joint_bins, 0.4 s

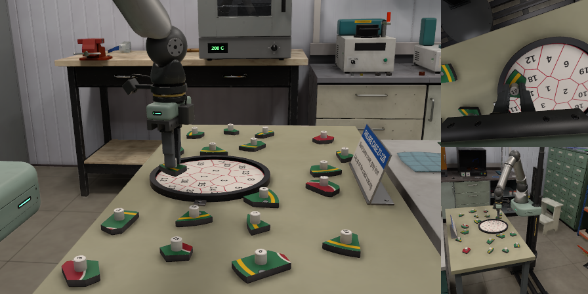R joints -44 26 -3 120 2 34 51, 366 287 67, 0 0 -100, 19 98 0, 16. Torso joints 513. Base. Camera 585 -591 354, -13 95 -28, 99 13 -2

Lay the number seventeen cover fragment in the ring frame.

127 135 129 129 128 119 129 0 128 128 128 128
